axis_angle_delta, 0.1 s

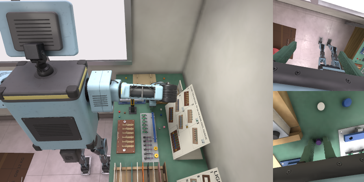R 192 -546 12, 0 0 -100, -100 1 0, 24. L 417 262 475, 0 0 -100, 0 -100 0, 110. Base. Camera -574 -401 1146, 63 -2 -77, -3 -100 0

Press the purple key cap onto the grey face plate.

right position: 0.0 0.0 -0.2; rotation: 0.39 -0.75 -0.53 0.1; gripper: 0.0
left position: 0.0 0.0 0.0
base: 0.0 0.0 0.0
